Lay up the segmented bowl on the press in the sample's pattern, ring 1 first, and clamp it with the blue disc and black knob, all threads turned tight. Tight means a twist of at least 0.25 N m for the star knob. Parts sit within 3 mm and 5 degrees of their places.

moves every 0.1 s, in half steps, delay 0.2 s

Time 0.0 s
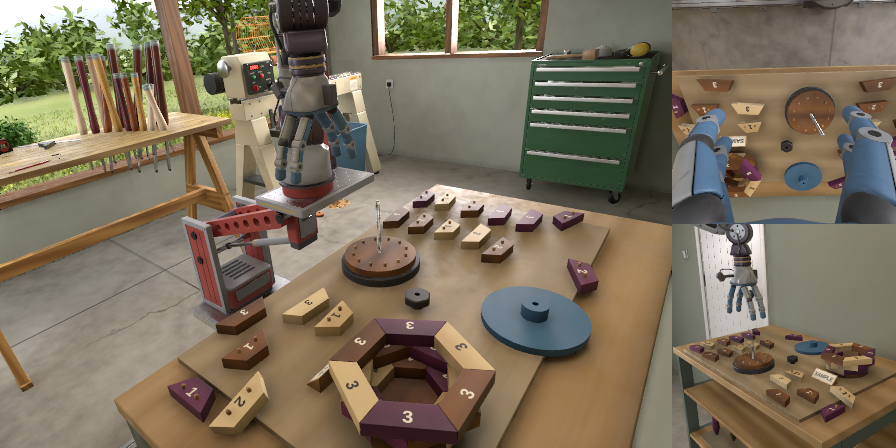C525 R491554433500600499564501577126t518426647i518574647m482574647r482426647e478464522

hold
B500495500
B500483500
B500466500
B500452500
B500445499
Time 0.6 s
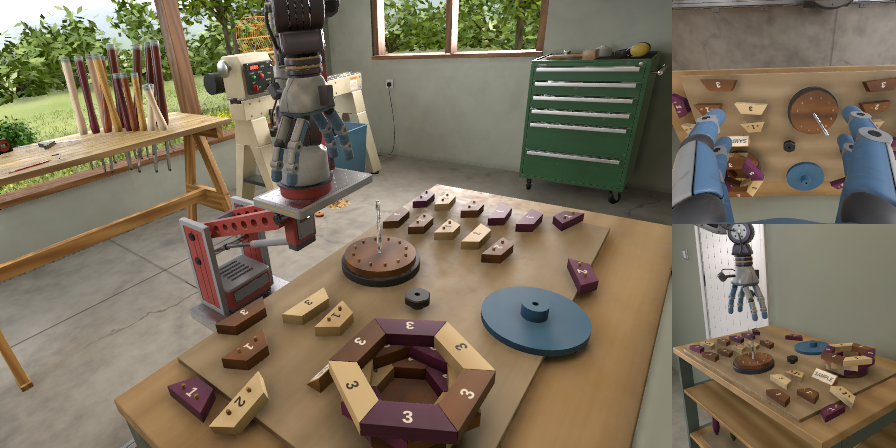C525 R487554428500600499564501577126t518426647i518574647m482574647r482426647e474464517

B500447499
B500456500
B500470500
B500487500
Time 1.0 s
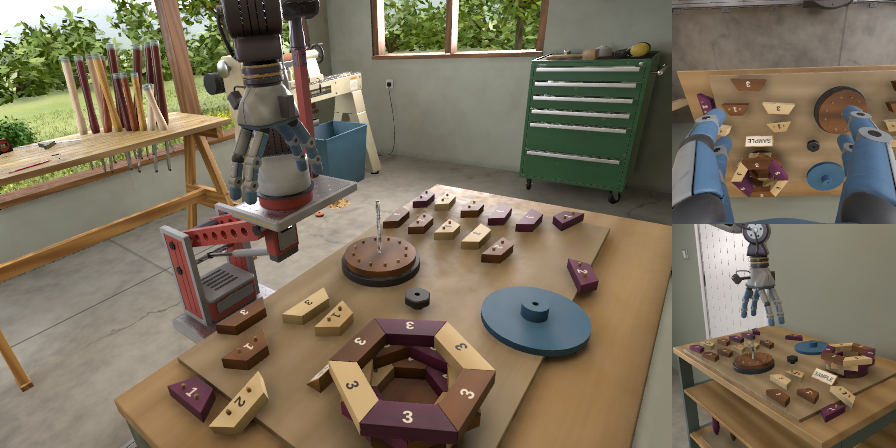C525 R473554411500600499564501577126t518426647i518574647m482574647r482426647e460464501

hold
hold
hold
hold
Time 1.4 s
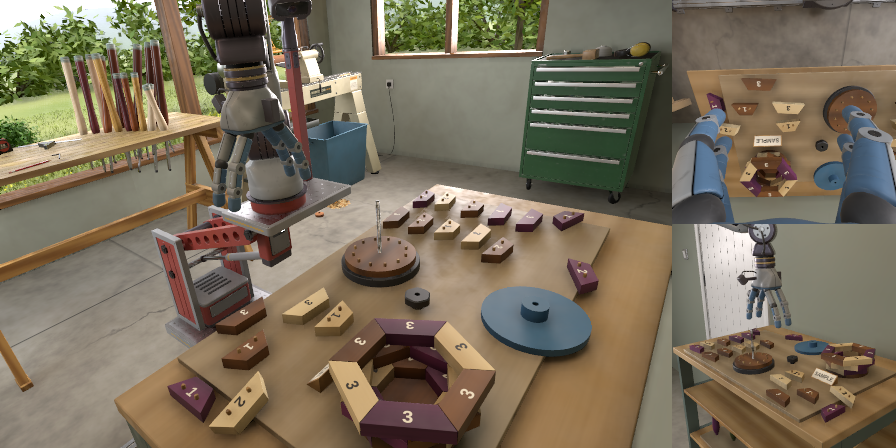C525 R471554409500600499564501577126t518426647i518574647m482574647r482426647e458464498

hold
R498492496t500502500i500499500m500499500r500501500
R496486490500502500500t500505500i500495500m500495500r500505500
R493504474500514500500t500508500i500492500m500492500r500508500
R490534457500532500500t500510500i500490500m500490500r500510500
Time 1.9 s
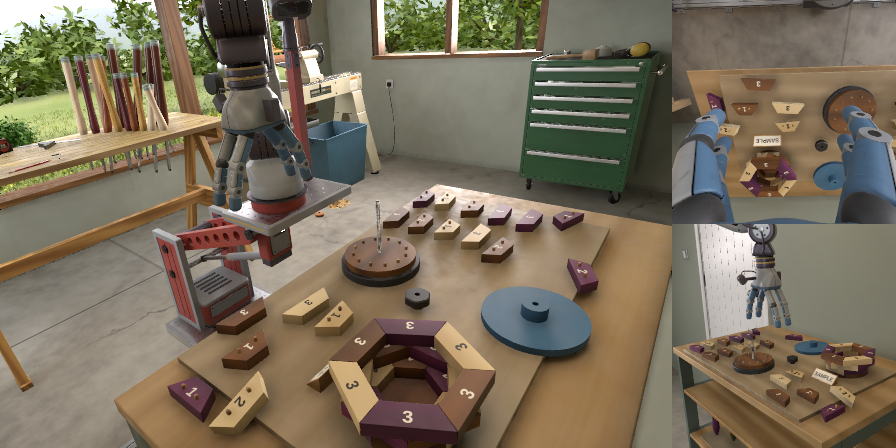C525 R471553408500600499564501577126t518428647i518573647m482573647r482427647e458464498

R486560447500552500500t500510500i500490500m500490500r500510500
R485570445500570500500t500507500i500490500m500490500r500510500
R485578447500582500500t500505500i500489500m500489500r500511500
R484578449500590500500t500505500i500489500m500489500r500511500
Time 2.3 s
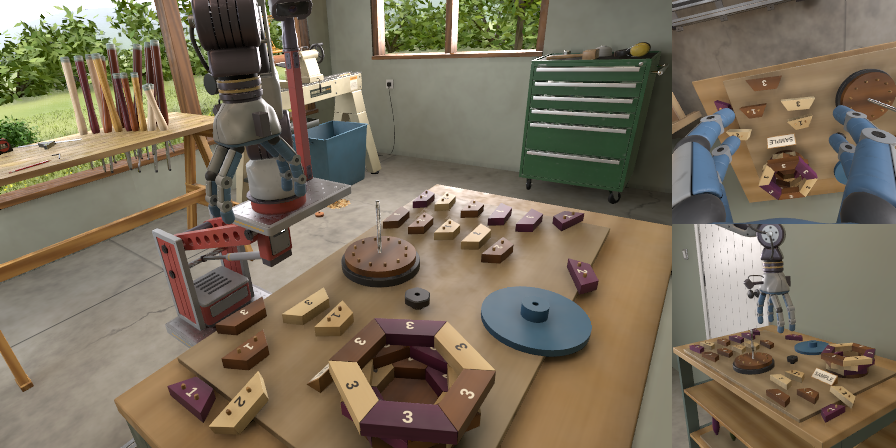C525 R468561400500600499583500556104t518440647i518560647m482560647r482440647e458469487

R486578451500592500500t500506500i500489500m500489500r500511500
R486578451500594500500t500507500i500489500m500489500r500511500
R486580451500590502500t500508500i500489500m500489500r500511500
R486580451500584502500t500508500i500489500m500489500r500511500
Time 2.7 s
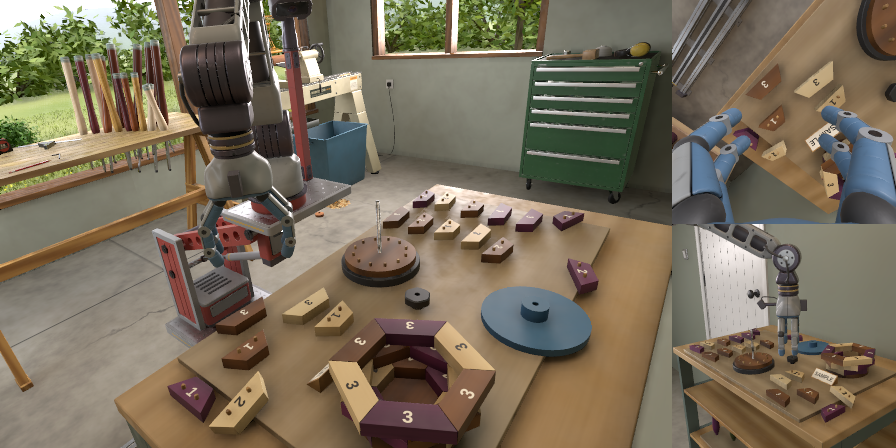C525 R465577389500600500600500496084t518447647i518547647m482547647r482453647e458477473

R488580453500574500500t500509500i500495500m500495500r500505500
R488576457498560500500t500509500i500495500m500495500r500505500
R489562469498534500500t500509500
R495542482500512500500t500505500
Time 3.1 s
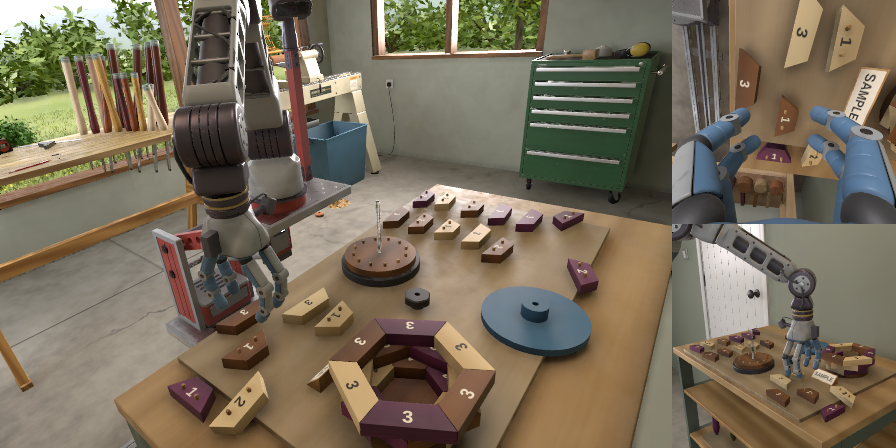C525 R463593379500600501582500442063t518458647i518537647m482537647r482463647e457488460

R498520492t500501499i500497499m500497499r500503499
Rt500502500i500500499m500500499r500500499
R500500500498500500500t500502500
R500500500i500501500m500501500r500499500
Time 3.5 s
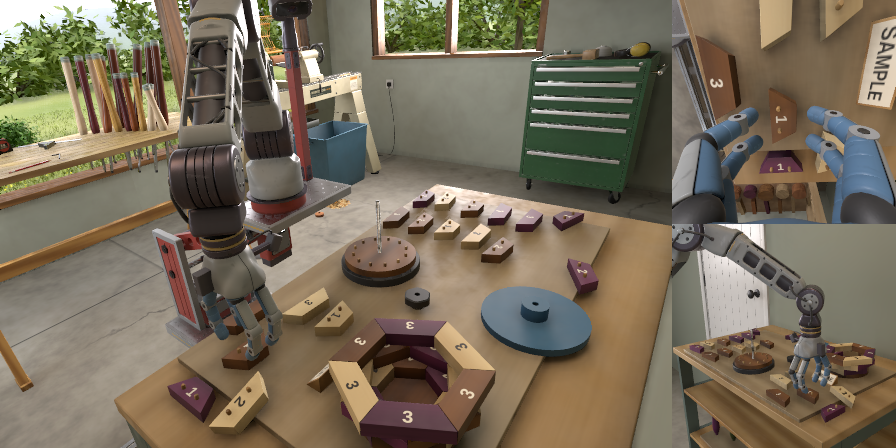C525 R461601375500600501575500434053t518464647i518533647m482533647r482467647e457492456

hold
hold
hold
R502514502t500504500i500497500m500497500r500503500
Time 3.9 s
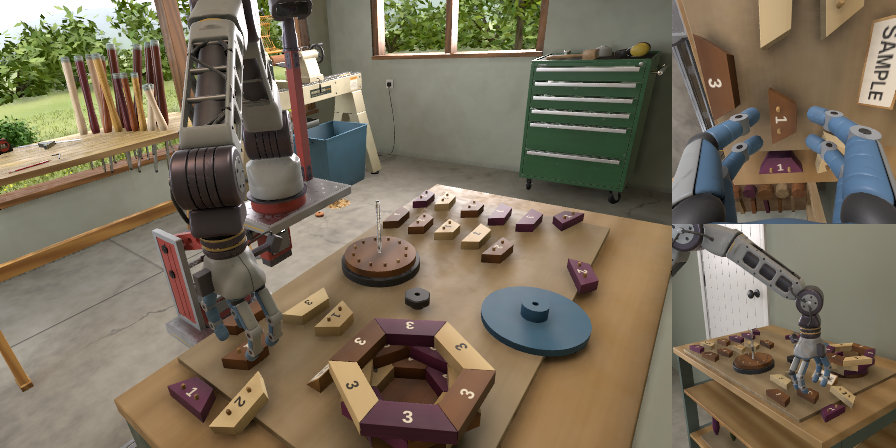C525 R461601375500600500575500434052t518466647i518534646m482534646r482466646e457491456

R502530504t500507500i500493500m500493500r500507500
R502538504t500505500i500490500m500490500r500510500
R500532502t500506500i500495500m500495500r500505500
R500520502t500505500i500495500m500495500r500505500
R500508500t500504499i500497499m500497499r500503499
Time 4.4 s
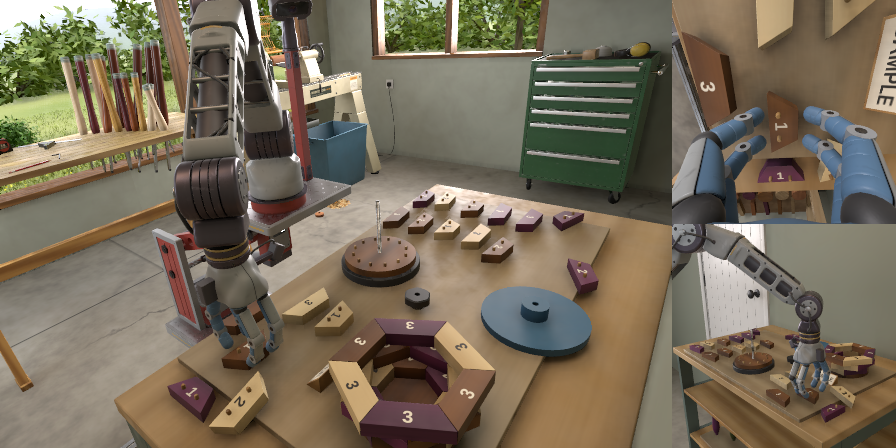C525 R462607376500600500575500434039t518472647i518527646m482527646r482473646e457494454

R500500500t500506498i500491498m500491498r500509498
Rt500509497i500486496m500486496r500514496
hold
R500498500i500488497m500488497r500512497
R502484502500498502500
